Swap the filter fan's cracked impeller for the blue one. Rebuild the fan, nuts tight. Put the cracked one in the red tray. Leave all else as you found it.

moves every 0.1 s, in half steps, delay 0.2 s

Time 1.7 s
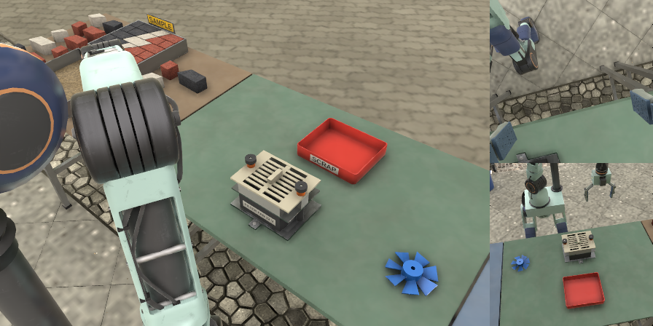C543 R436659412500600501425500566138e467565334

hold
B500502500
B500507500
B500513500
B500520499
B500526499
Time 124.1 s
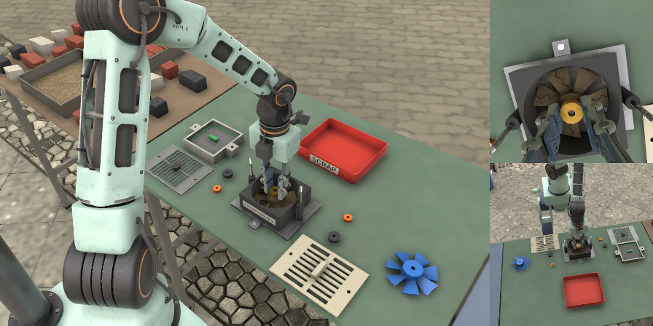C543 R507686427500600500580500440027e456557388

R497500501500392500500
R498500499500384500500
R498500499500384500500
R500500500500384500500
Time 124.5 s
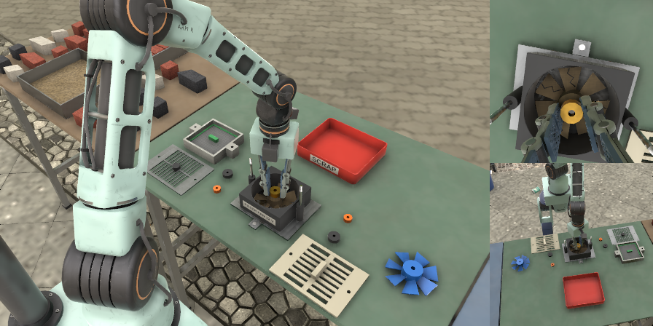C543 R506686428500600500599500484027e459556386

R500500500500384500500
R500500500500384500500
R501500498500384500500
R503500499500384500500
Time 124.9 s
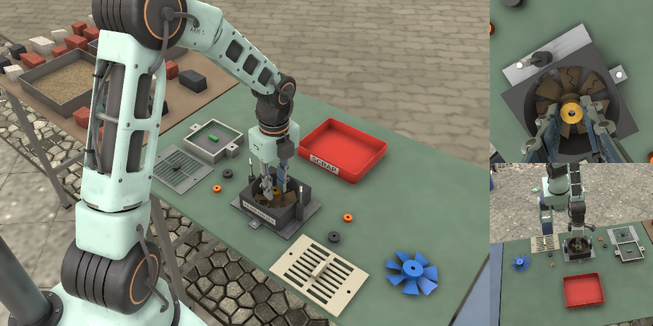C543 R506686428500600500575500566027e464555382

R502500501499384502500
R502502501500384500500
R502502501500384500500
R502502501500382500500
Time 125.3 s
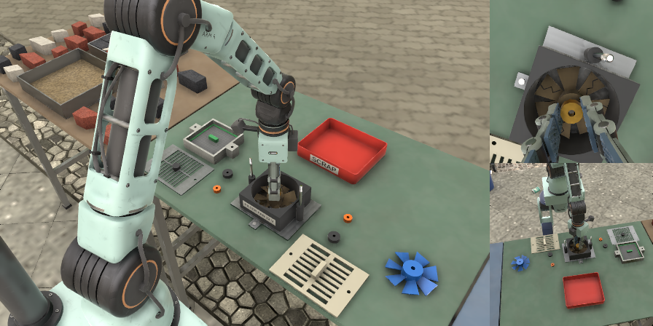C543 R506686427500600500498500600027e469554378

R502502501500382500500
R502502501500384500500
R502502501500384500500
R501502503500384500500
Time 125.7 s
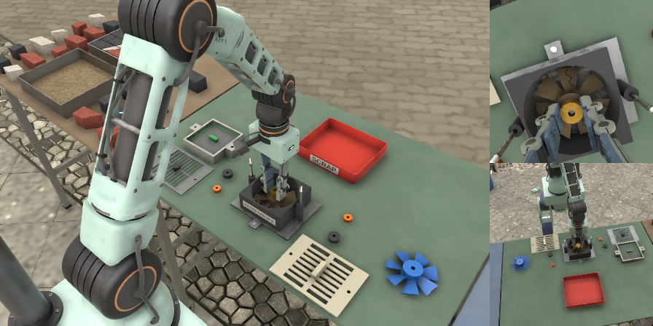C543 R506686427500600500422500562027e474554374

R501502503501384503500
R501502503501382503500
R499502502500382500500
R499502502500384500500
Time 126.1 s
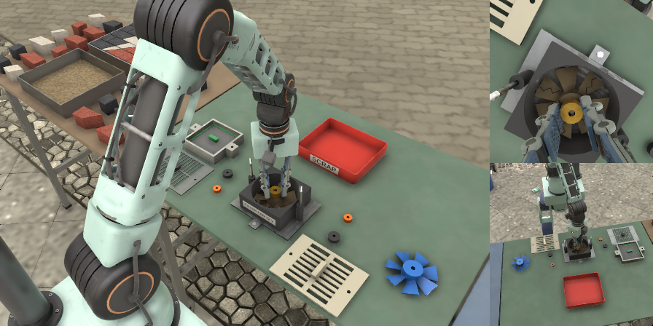C543 R506686427500600500402500480027e480555371

R499502502501384503500
R500502500501384503500e537512474
R498500499502384501500
R498500499500382500500
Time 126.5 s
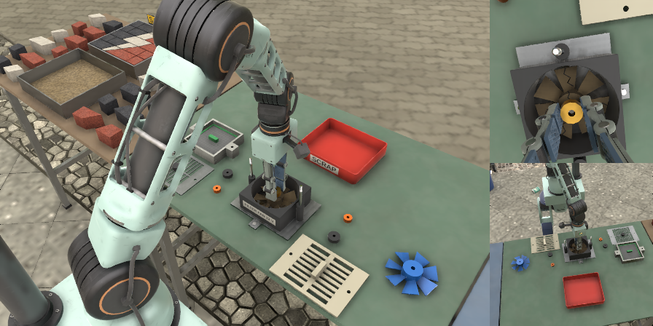C543 R506686428500600500453500412027e486556367

R498498499499384502500
R499498497499384502500
R499496497499384502500
R500496496499384502500
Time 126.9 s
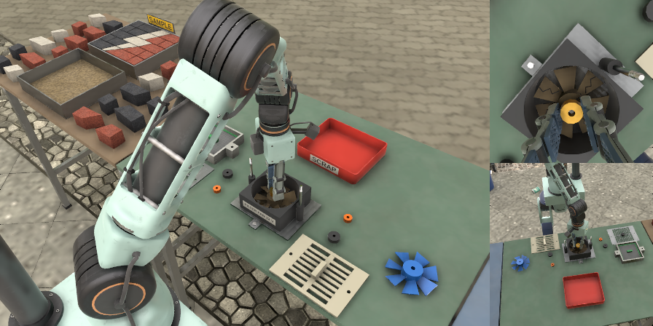C543 R506685428501600500538500407027e493559362

R500496496499414502500
R499500497500460500500
R499500497500492500500
hold
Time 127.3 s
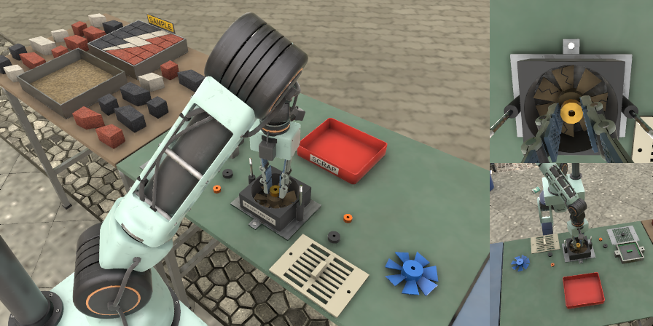C543 R506685428500600500592500462027e500563358

hold
R502484496500510500500
R502460496499522502500
R508438492499532502500
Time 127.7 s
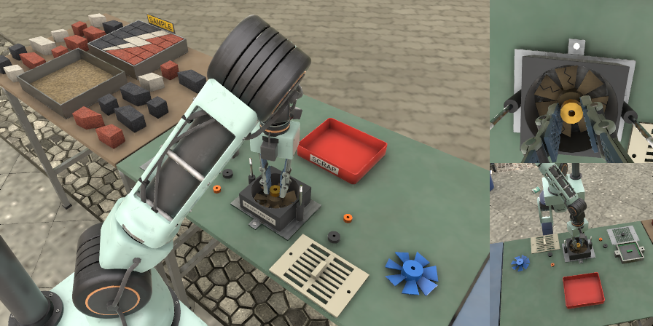C543 R506685428500600500594500466027e500563357

R517428490500536500500
R529430482498536499500
R543438475497538501500
R551454471499540502500
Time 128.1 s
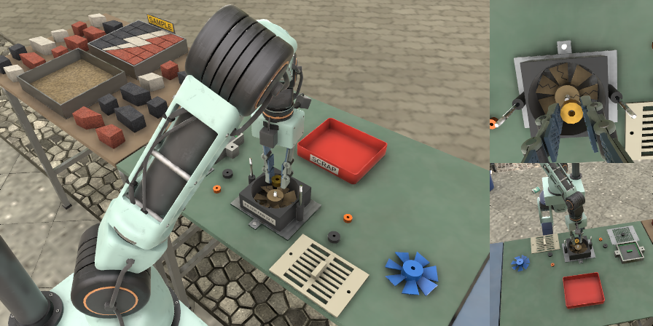C543 R508673426500600501585500447027e494557353

R546472472500540500500
R549490471500540500500
R558502465498540499500
R563518463498542499500
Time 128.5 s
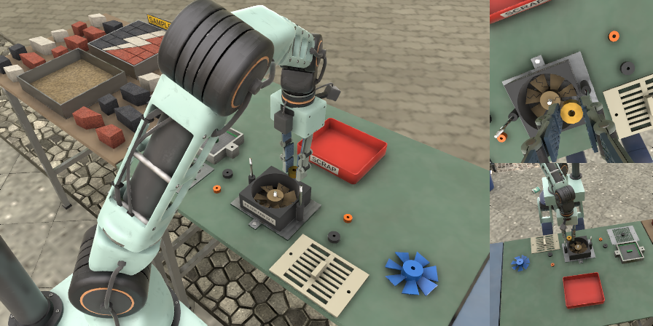C543 R518663421500600500566501425027e489554348

R560536464499542497500
R564554461501540498500
R574568457501538498500
R580574453500538500500
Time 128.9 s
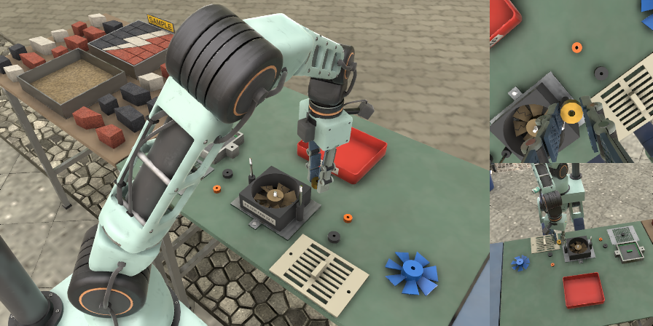C543 R531667413500600500539500408027e492555346

R581578451498536499500
R570574456499534497500
R555568466499532497500
R534556480499522497500
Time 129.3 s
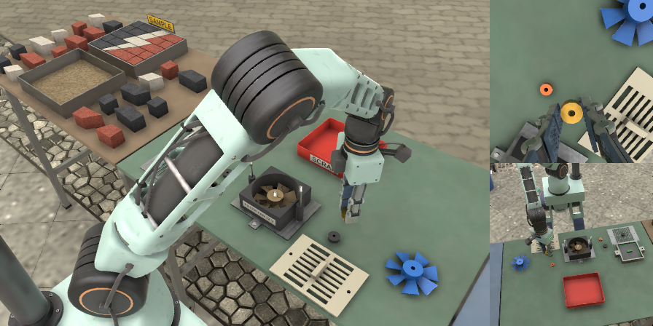C543 R547682403499600500512500401027e504564346

R517546490
R505528498501502498500
R500510500501500498515
hold
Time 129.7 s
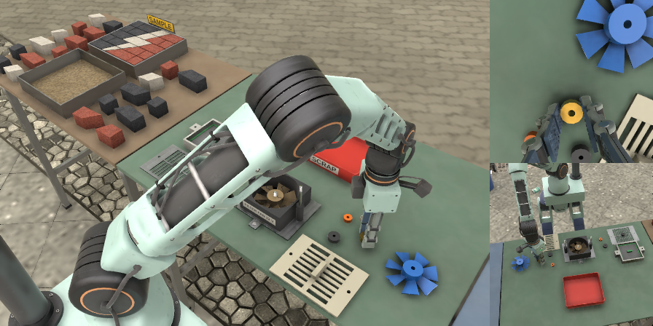C543 R556695398500600500496500400027e511571347

hold
hold
hold
hold
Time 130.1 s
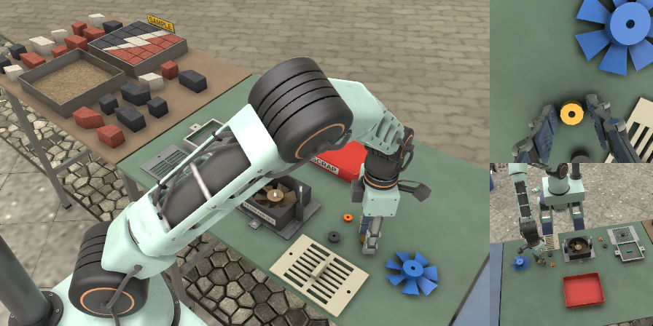C543 R556696398500600500495500400042e511571347

R497476501500496500500
R491450505500492500514
R474426515502490501500
R456416527501490503500
R439414538499490502500
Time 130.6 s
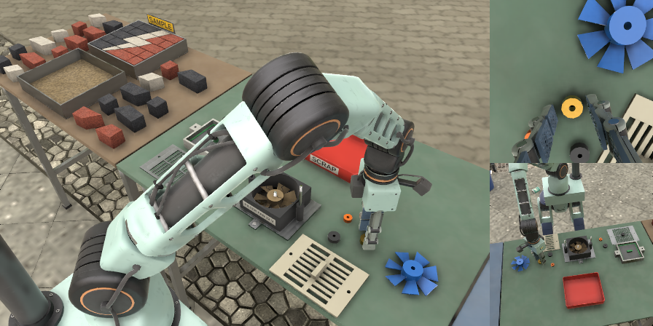C543 R555691399501600500498500400043e509568346

R428422544500488500500
R421428550500488500500e448462505
R417436550499488502500
R413448553499488502500
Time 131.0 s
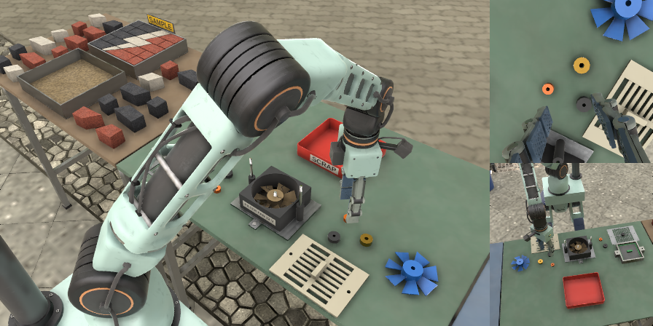C543 R543673406501600500506500400056e497558346

R407462557499488502500
R411482554499488502500
R419504549501488503500
R436532539501488503500
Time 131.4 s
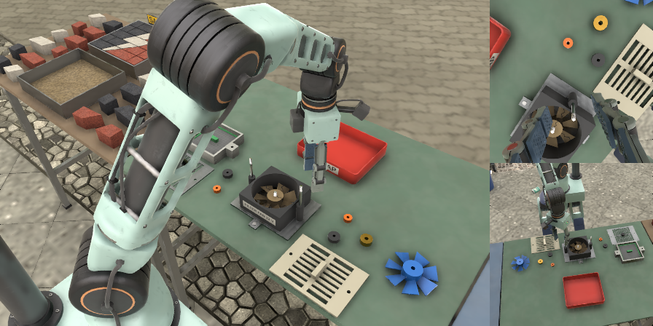C543 R524662417501600500515500401056e486552349

R451554529500488500500
R467568521500490500500
R477570514502490501500
R489556506502490501500
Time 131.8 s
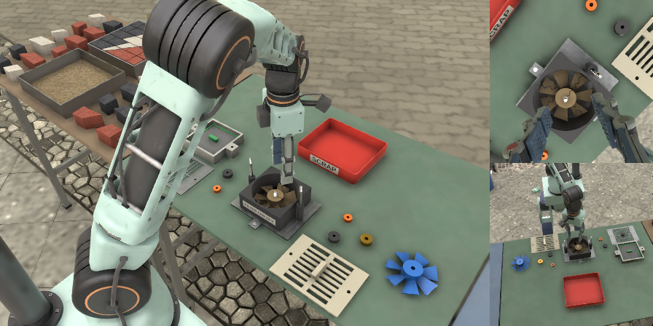C543 R509667426500600500524499403056e486553355

R495538502500490500500
R499520502
hold
hold
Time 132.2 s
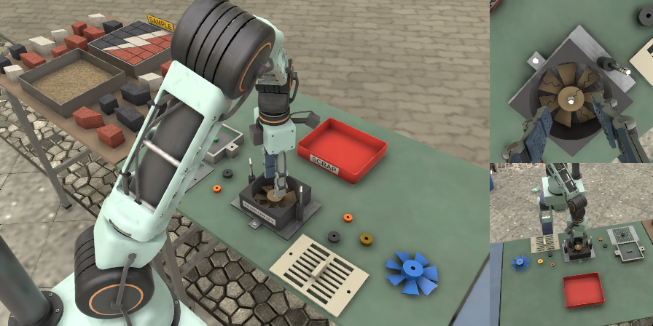C543 R506679428500600500532500405056e491557360

hold
R501520498
R501540498
R500544500
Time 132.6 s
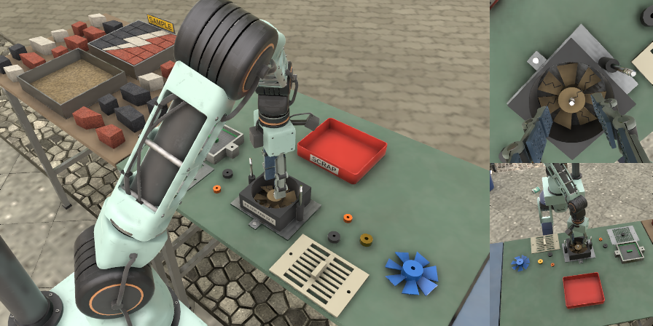C543 R506680428500600500532500405056e491557360

R502532501
R500518500
hold
hold
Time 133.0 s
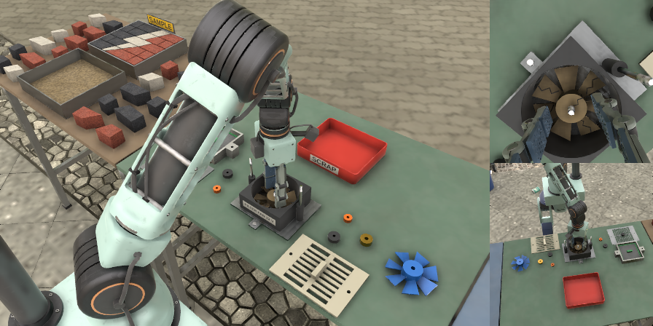C543 R506688428500600500532500405056e495561363

R500498500500500500476
hold
hold
hold
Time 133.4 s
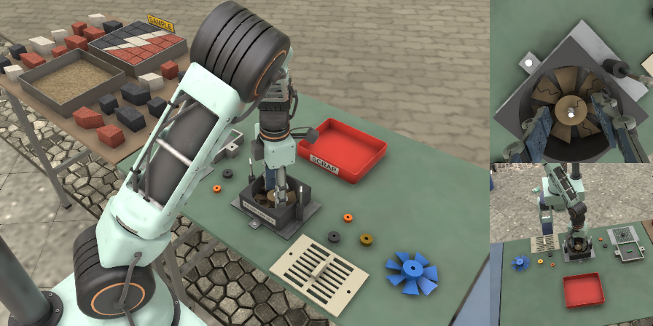C543 R506689428500600500532500405053e495561363

hold
hold
R500500500500500500491
hold
